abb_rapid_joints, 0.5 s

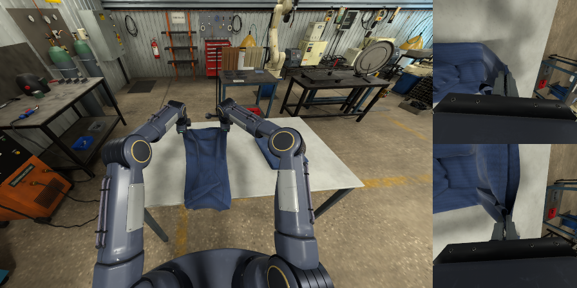R joints -1 59 32 48 -61 63 -57, 738 -120 1090, 47 -2 -88, 88 -4 47, 4. L joints -13 59 1 43 -28 56 107, 748 104 1088, 47 -2 -88, 88 -4 47, 4. Torso joints 589. Base. Camera 58 -9 1608, 73 -7 -68, -10 -99 0
T_ROB_R: MoveAbsJ [-0.8,59.3,32.3,47.9,-61.5,63.2,-56.6], vmax, fine, tool0;
T_ROB_R: g_MoveTo 3.8;
T_ROB_L: MoveAbsJ [-13.2,59.1,0.5,43.0,-27.9,56.1,106.9], vmax, fine, tool0;
T_ROB_L: g_MoveTo 3.6;
Set_torso [588.6];
Set_base [0.0,0.0,0.0];

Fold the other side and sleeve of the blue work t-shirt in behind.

T_ROB_R: MoveAbsJ [1.6,46.8,29.5,73.4,-65.1,53.0,-41.4], vmax, fine, tool0;
T_ROB_R: g_MoveTo 0.8;
T_ROB_L: MoveAbsJ [-17.6,45.4,-4.6,70.5,-31.9,40.9,116.8], vmax, fine, tool0;
T_ROB_L: g_MoveTo 1.7;
